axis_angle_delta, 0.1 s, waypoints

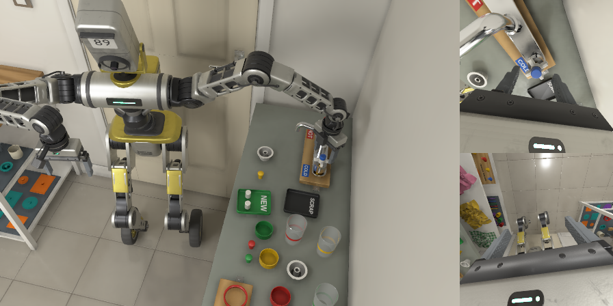R 388 -111 258, 0 0 -100, 0 -100 0, 110. L 169 695 130, 0 0 -100, 82 57 0, 66. Camera 1116 371 1190, -66 -1 -75, -3 100 2

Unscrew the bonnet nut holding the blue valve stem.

right position: 0.0 0.0 0.0; rotation: 0.00 0.02 -1.00 0.4
left position: 0.0 0.0 -4.6; rotation: -0.10 -0.18 0.98 0.7
